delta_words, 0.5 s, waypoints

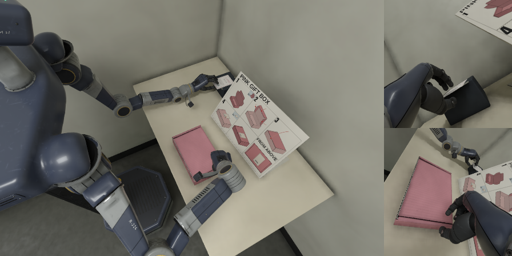R 89 808 305, 0 100 1, -11 -1 99, 15, tips 15 25 124, 15 68 125, 7 43 74, -10 40 66, -21 39 60. L 121 850 822, 79 51 35, -46 86 -21, 22, tips 15 -28 124, 23 -65 125, 6 -65 125, -10 -40 66, -22 -39 59. Base. Camera 1779, -1 85 53, 100 1 0

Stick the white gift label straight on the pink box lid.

R right 0 close 1t500500500i500500500m500500500r500500500l500500500 L right 4 away 1 tipaway 0 close 10t500494500i500504500m500505500r500500500l500500500 B500500500
